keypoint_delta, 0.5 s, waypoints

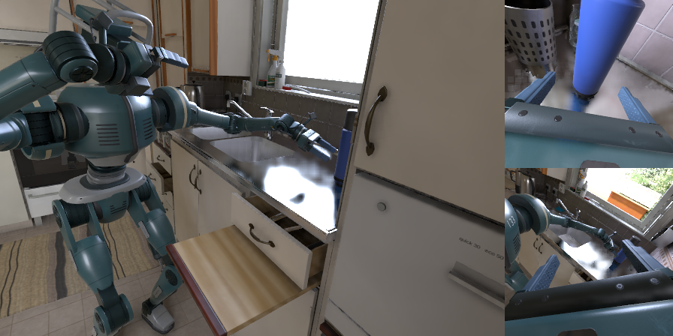R -200 45 651, 42 17 89, 77 -58 -25, 110. L 310 307 978, 81 42 -41, -46 0 -89, 110. Camera 1289, 2 36 93, 100 -6 0

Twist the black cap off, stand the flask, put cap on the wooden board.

R500500500 L562529467519499536481499465
